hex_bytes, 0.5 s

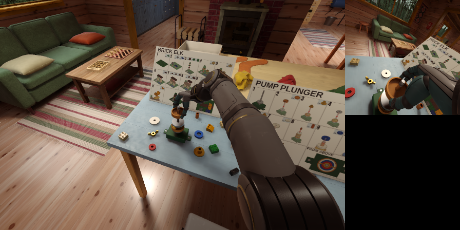R 27 406 445, -29 95 -11, -34 0 94, 49, tips 13 8 105, 20 71 106, 5 70 105. Base. Head 22 44. Camera 1342, 0 69 72, 100 0 0

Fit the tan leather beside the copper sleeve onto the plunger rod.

78980297280080080091C800800800800800800800800800800800800800800
